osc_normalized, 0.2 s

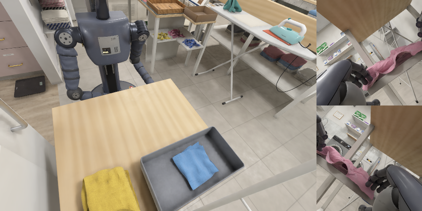R 429 74 457, 75 25 -61, 58 19 79, 40, tips 15 19 124, 21 74 126, 4 74 125, -12 75 122, -27 77 109. L 427 260 456, 78 -11 -62, -61 8 -78, 40, tips 15 -19 124, 21 -74 125, 4 -74 125, -13 -75 121, -28 -77 110. Base. Camera 1006 -160 1389, -52 36 -77, 44 89 12

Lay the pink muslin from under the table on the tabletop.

[0.006, 0.004, 0.003, 0.000, 0.000, 0.000, 0.17, 0.000, 0.000, 0.000, 0.000, 0.000, 0.000, 0.000, 0.000, 0.000, 0.000, 0.000, 0.000, 0.000, 0.000, 0.000, 0.010, 0.001, 0.001, 0.000, 0.000, 0.000, 0.16, 0.000, 0.000, 0.000, 0.000, 0.000, 0.000, 0.000, 0.000, 0.000, 0.000, 0.000, 0.000, 0.000, 0.000, 0.000, 0.000, 0.000, 0.000]
